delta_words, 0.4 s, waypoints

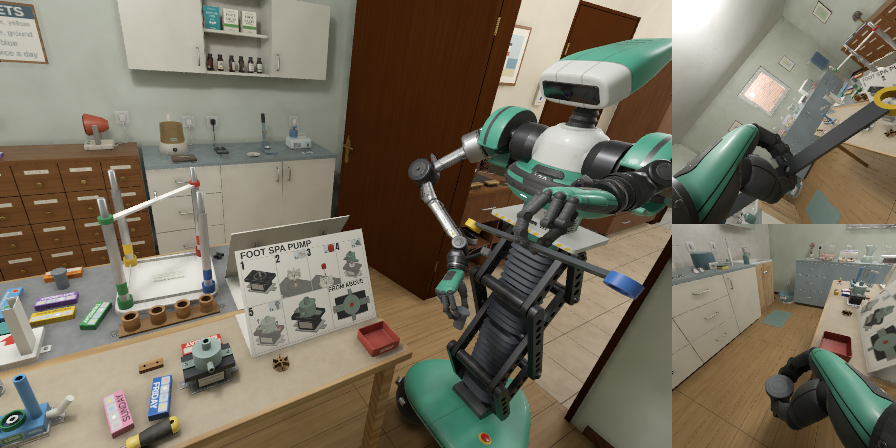R 441 675 813, 33 82 -47, -82 1 -57, 20, tips 15 28 124, 24 63 126, 6 63 125, -10 43 56, -22 42 51. L 355 255 508, -49 82 -29, 87 50 -3, 16, tips 16 -30 124, 24 -61 125, 8 -61 125, -10 -43 56, -22 -42 51. Base. Camera 772, 4 44 90, 100 -8 0

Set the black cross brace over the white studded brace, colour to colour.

R left 1 away 2 tipaway 0 close 15t502518495i499491498m499491496r500500500l500500500 L left 1 up 1 away 3 tipaway 0 close 15t503471488i497514494m498513493r500500500l500500500 B500459500
